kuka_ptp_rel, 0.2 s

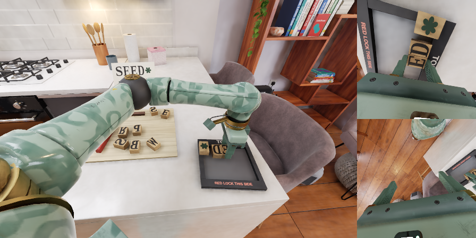R joints 125 56 -78 125 -110 138 -157, 341 -231 254, 0 0 -100, 0 100 0, 110. L joints 95 23 -89 89 121 -108 42, 517 85 30, 0 0 -100, 85 52 0, 46. Torso joints 297. Base. Head 34 39. Camera 154 47 433, 64 43 -63, 56 -83 0

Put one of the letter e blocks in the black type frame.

L: PTP_REL {A1 -0.02, A2 -0.05, A3 0.02, A4 -0.13, A5 0.02, A6 0.01, A7 -0.06}
L: GRIP(59.7)
